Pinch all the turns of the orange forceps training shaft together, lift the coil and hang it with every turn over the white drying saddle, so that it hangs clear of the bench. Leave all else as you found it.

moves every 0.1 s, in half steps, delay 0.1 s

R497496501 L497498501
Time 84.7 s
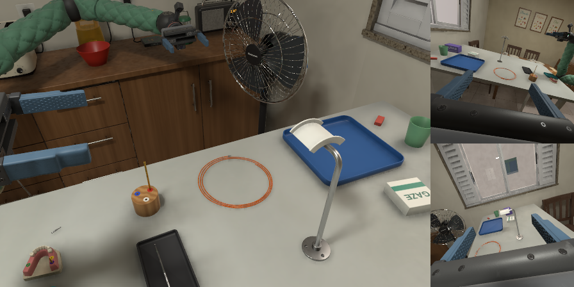C537 R462548328594507534534502406110e373647248 L478590500542507409409499458110e342581606

Re492490492
Re474476479
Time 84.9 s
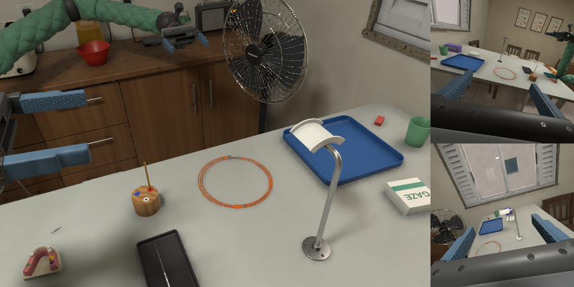C537 R462548328594507534534502406110e373647248 L478590500542507409409499458110e342581606

Re464464472
Re460464471
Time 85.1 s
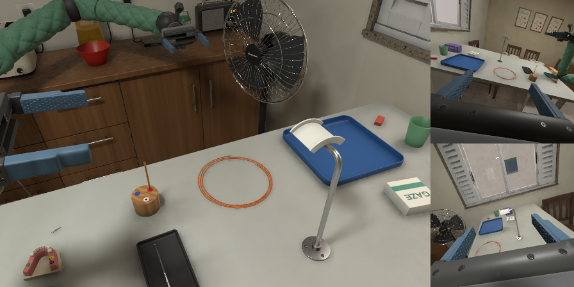C537 R462548328594507534534502406110e371645246 L478590500542507409409499458110e342581606

Re465462475
Re465464475
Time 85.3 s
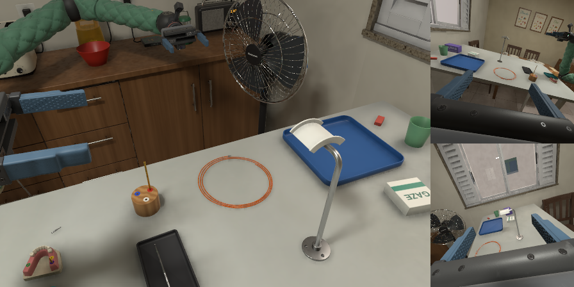C537 R462548328594507534534502406110e367642244 L478590500542507409409499458110e342581606

Re468462478
Re471462481 L497496501
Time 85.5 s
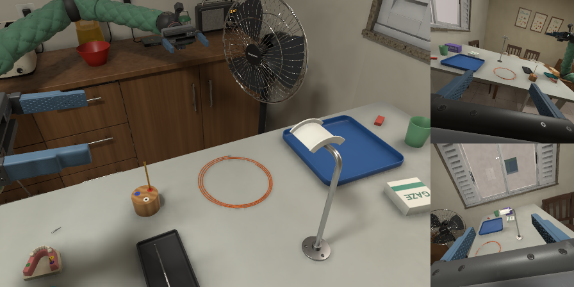C537 R462548328594507534534502406110e363639241 L478590500542507409409499458110e342581606

Re473466482 L497496503
Re473466482
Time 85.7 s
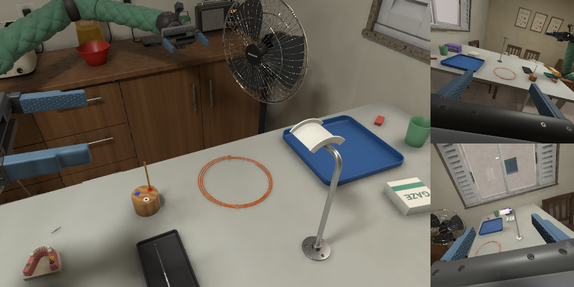C537 R462548328594507534534502406110e359634238 L478590500542507409409499458110e342581606

Re477466486
Re477468486
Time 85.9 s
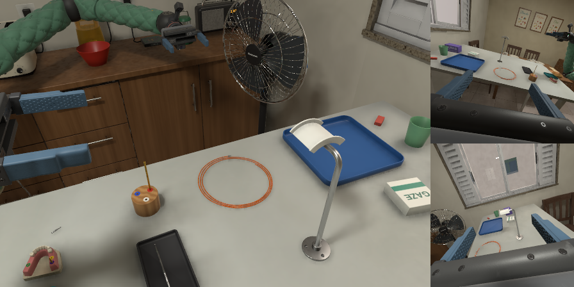C537 R462548328594507534534502406110e357633238 L478590500542507409409499458110e342581606

Re477470486 L497498501
Re482470491
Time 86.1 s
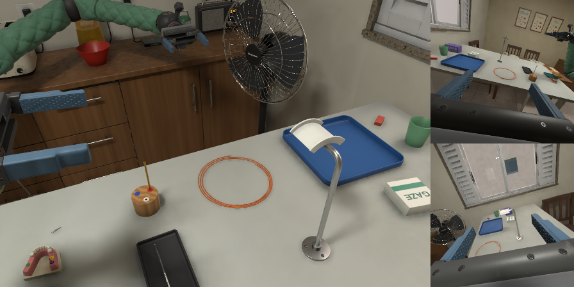C537 R462548328594507534534502406110e354629236 L478590500542507409409499458110e342581606

Re484474491
hold
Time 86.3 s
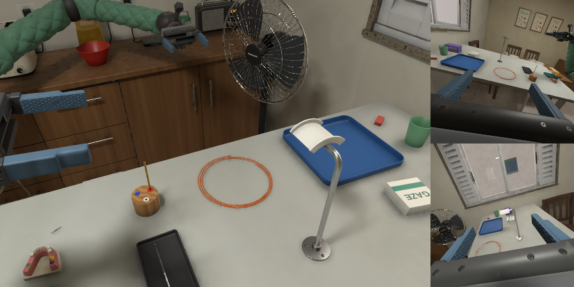C537 R462548328594507534534502406110e352627235 L478590500542507409409499458110e342581606

hold
hold
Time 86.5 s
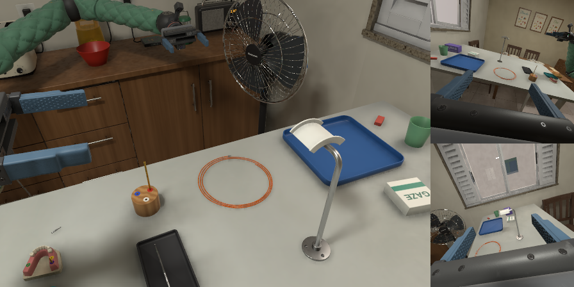C537 R462548328594507534534502406110e352626235 L478590500542507409409499458110e342581606

R506510511498500506496
R517524522495502513487
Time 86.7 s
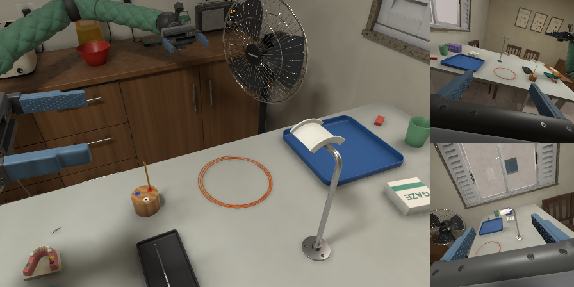C537 R463549328594508534534502406110e352627235 L478590500542507409409499458110e342581606

R531542535493502523500
R543554544490502530478
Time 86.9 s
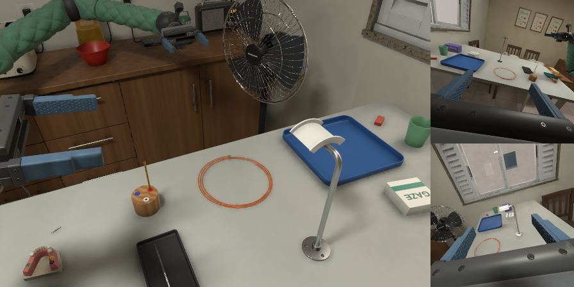C537 R467554332593517533533502406110e352618234 L478590500542507409409499458110e342581606

R547562548488502534500
R548566550488502534469
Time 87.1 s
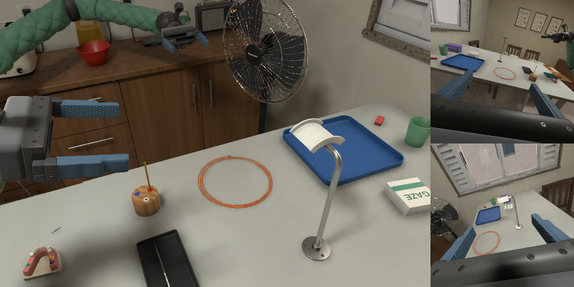C537 R471559335591527532532502405110e353612233 L478590500542507409409499458110e342581606

R547566550488504534500
R547566550487504536483e538342529
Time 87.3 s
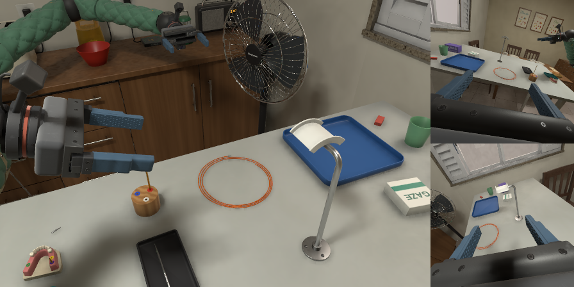C537 R477567341587539529531502405079e355598233 L478590500542507409409499458110e342581606

R547564550489502537500
R546566551489502537490
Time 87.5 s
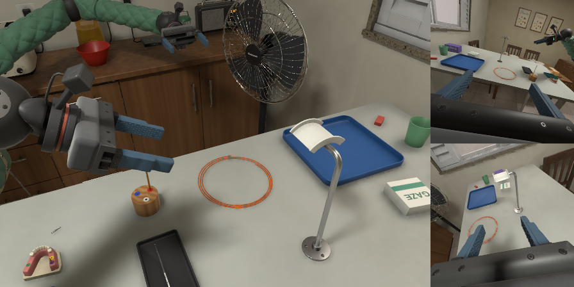C537 R482574346582552526529502404070e358582236 L478590500542507409409499458110e342581606

R545562549488502534500
R543562548488502534492
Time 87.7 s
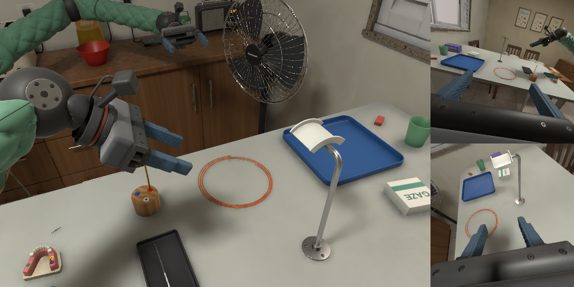C537 R487582351574563523528502404060e364566241 L478590500542507409409499458110e342581606

R545570549488502534500
R547576550490502535492e593416590
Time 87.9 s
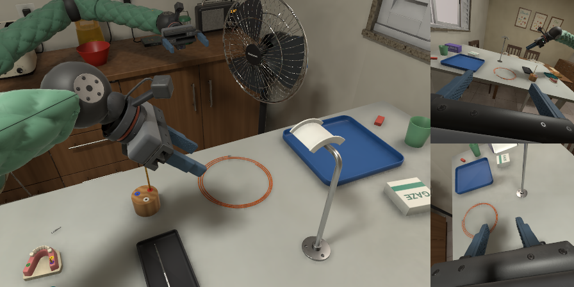C537 R492589356565573519527501404052e370554249 L478590500542507409409499458110e342581606

R546578545491502533500e596438592
R545580542490502530495e596456592
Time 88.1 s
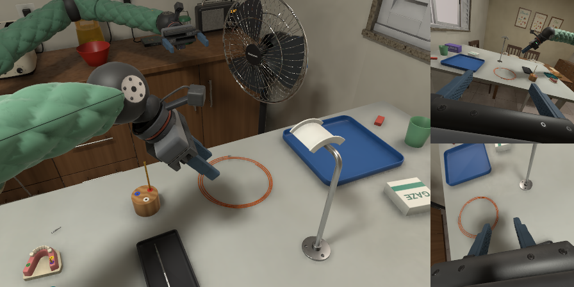C537 R498598362555582516526501403044e379544258 L478590500542507409409499458110e342581606

R542580539491502527500e595472589
R539582536494500526496e593488584
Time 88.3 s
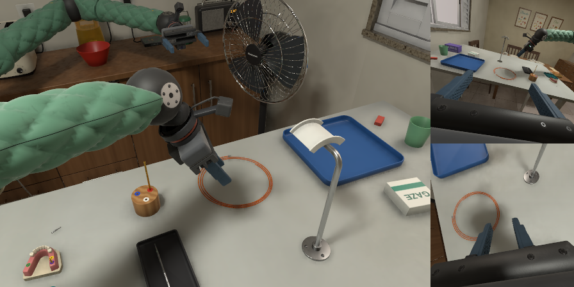C537 R503607366546588512525500403039e388539267 L478590500542507409409499458110e342581606

R537580531495500524500e587502577
R532576526494500519500e579512570
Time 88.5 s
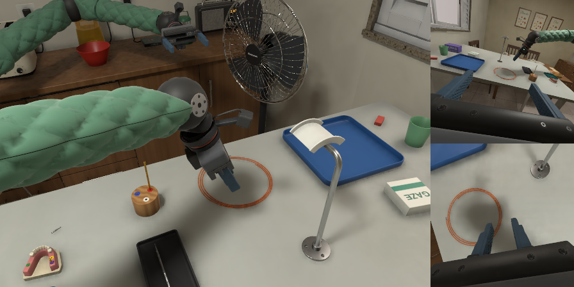C537 R508617370537592510525500403035e397537275 L478590500542507409409499458110e342581606

R525560519497500514500e562516554
R515536511497500507500e543514537
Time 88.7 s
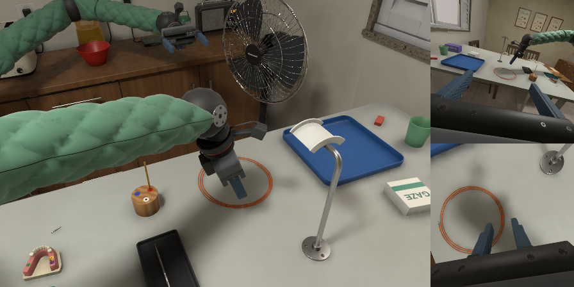C537 R511625373530595508525500403035e405538282 L478590500542507409409499458110e341581606

R505514504e528510522
Re518506514
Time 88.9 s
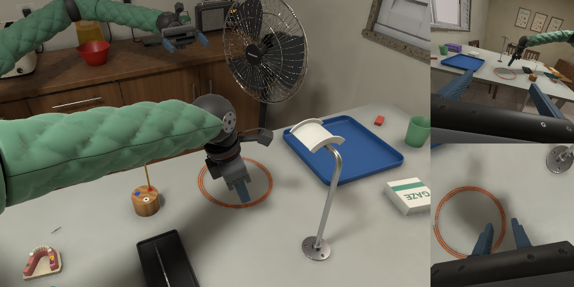C537 R513629374528596507525500403035e408539285 L478590500542507409409499458110e341581606

hold
hold
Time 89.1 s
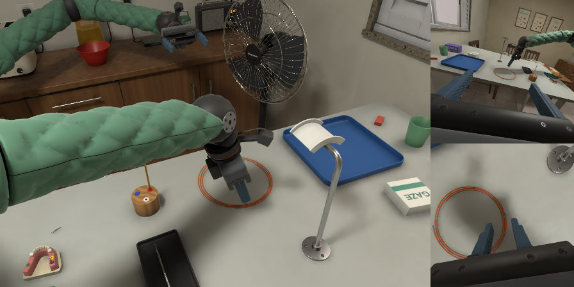C537 R513628374528596507525500403035e409539285 L478590500542507409409499458110e341580607

hold
hold
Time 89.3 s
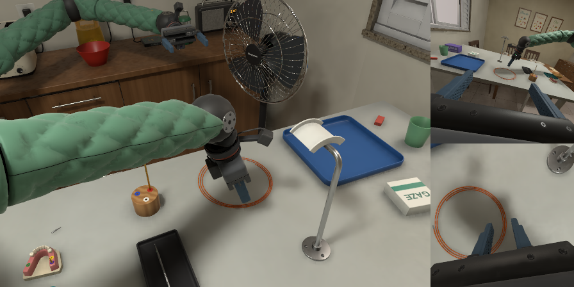C537 R513628374528596507525500403035e409539285 L478590500542507409409499458110e341581607

hold
R497494497
hold
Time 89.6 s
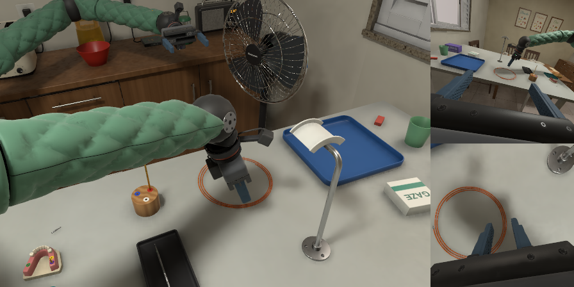C537 R513629374528596507525500403035e409539285 L478590500542507409409499458110e341581607

hold
R496496498
